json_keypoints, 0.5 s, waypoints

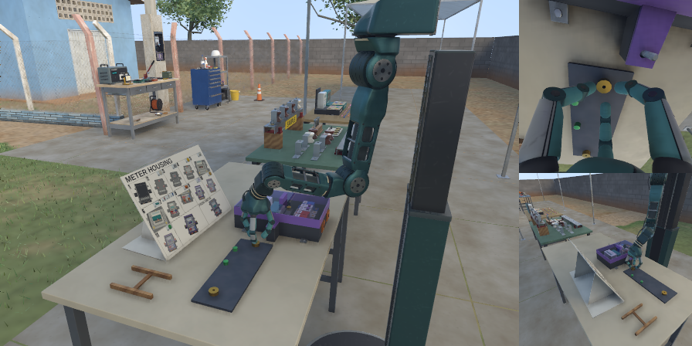R 388 146 50, -1 0 -100, -94 35 1, 34, tips 0 -26 152, 22 12 153, -22 13 153. Base. Camera 7 1110 646, 34 -88 -34, -93 -36 0
{"arm": {"points": [389.1, 145.9, 170.3, 413.7, 136.8, 50.1, 363.2, 155.6, 50.4], "thumb": [0.0, -25.7, 152.4], "index": [21.6, 12.5, 152.5], "middle": [-21.7, 12.5, 152.5]}, "base": [0.0, 0.0, 0.000]}

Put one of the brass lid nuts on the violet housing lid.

{"arm": {"points": [390.8, 145.0, 143.5, 416.3, 135.7, 23.6, 365.8, 155.0, 23.5], "thumb": [0.0, -26.0, 152.2], "index": [21.5, 12.3, 152.2], "middle": [-21.2, 11.7, 151.8]}}
